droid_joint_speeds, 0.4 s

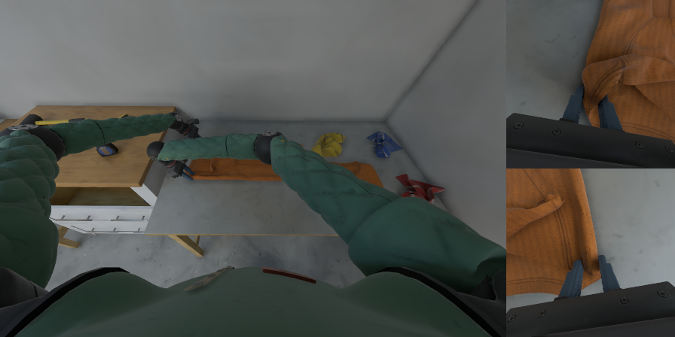R joints 66 -16 -99 63 -114 102 -7, 640 331 818, 0 -42 -91, -100 1 0, 26. L joints 72 46 -101 73 123 -52 -82, 870 301 820, 0 -57 -82, -100 0 1, 25. Torso joints 803. Base. Head 0 53. Camera 140 8 1553, 60 0 -80, 0 -100 1

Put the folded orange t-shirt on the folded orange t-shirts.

[0.00, 0.00, -0.01, 0.00, -0.01, 0.00, 0.01, 0.82, 0.00, 0.01, 0.01, 0.01, 0.00, 0.02, -0.01, 0.83, 0.000, 0.000, 0.000, 0.000, 0.00, 0.00]
